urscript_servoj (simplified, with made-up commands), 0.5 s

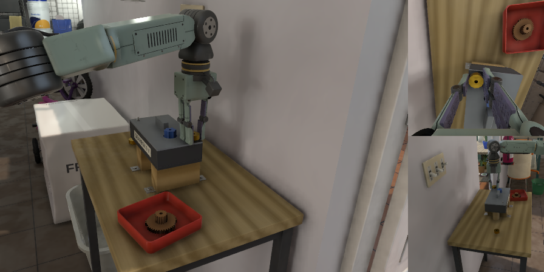R joints 66 113 -91 73 -68 96 107, 753 -269 917, 0 0 -100, -99 15 0, 27. Torso joints 555. Camera 263 -825 1214, 63 67 -38, 74 -67 3
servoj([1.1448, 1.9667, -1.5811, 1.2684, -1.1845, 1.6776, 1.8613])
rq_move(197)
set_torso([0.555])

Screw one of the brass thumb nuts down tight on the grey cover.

servoj([1.1444, 1.9825, -1.6030, 1.2684, -1.1633, 1.6622, 2.0634])
rq_move(217)
